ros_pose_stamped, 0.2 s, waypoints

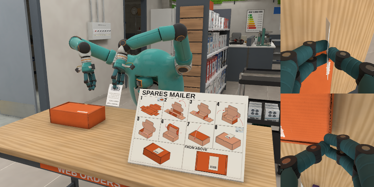R 491 -209 181, 14 23 -96, -98 -7 -16, 0, tips 0 -5 144, 12 3 146, -12 3 146. L 555 -9 216, 47 -1 -88, 88 1 47, 0, tips 0 8 145, 12 -6 146, -12 -5 146. Base. Camera 1724 644 501, -89 -39 -24, -40 92 -1
right_pose: {position: {x: 0.4915, y: -0.2092, z: 0.1811}, orientation: {x: -0.731, y: 0.668, z: 0.028, w: 0.134}}
right_gripper: {position: 0.0000}
right_thumb: {thumb_x: 0.0000, thumb_y: -0.0047, thumb_z: 0.1438}
right_index: {index_x: 0.0115, index_y: 0.0034, index_z: 0.1459}
right_middle: {middle_x: -0.0115, middle_y: 0.0031, middle_z: 0.1462}
left_pose: {position: {x: 0.5552, y: -0.0090, z: 0.2156}, orientation: {x: 0.685, y: 0.687, z: 0.166, w: 0.176}}
left_gripper: {position: 0.0000}
left_thumb: {thumb_x: 0.0000, thumb_y: 0.0080, thumb_z: 0.1446}
left_index: {index_x: 0.0115, index_y: -0.0056, index_z: 0.1457}
left_middle: {middle_x: -0.0115, middle_y: -0.0049, middle_z: 0.1461}
base: {forward: 0.0000, left: 0.0000, turn_left: 0.000}

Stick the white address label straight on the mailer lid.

right_pose: {position: {x: 0.4906, y: -0.2091, z: 0.1813}, orientation: {x: -0.730, y: 0.669, z: 0.026, w: 0.134}}
right_thumb: {thumb_x: 0.0000, thumb_y: -0.0041, thumb_z: 0.1436}
right_index: {index_x: 0.0115, index_y: 0.0028, index_z: 0.1457}
right_middle: {middle_x: -0.0115, middle_y: 0.0026, middle_z: 0.1460}
left_pose: {position: {x: 0.5551, y: -0.0091, z: 0.2162}, orientation: {x: 0.685, y: 0.687, z: 0.166, w: 0.176}}
left_thumb: {thumb_x: 0.0000, thumb_y: 0.0020, thumb_z: 0.1419}
left_index: {index_x: 0.0115, index_y: -0.0011, index_z: 0.1438}
left_middle: {middle_x: -0.0115, middle_y: 0.0021, middle_z: 0.1431}
base: {forward: 0.0033, left: -0.0674, turn_left: 0.002}
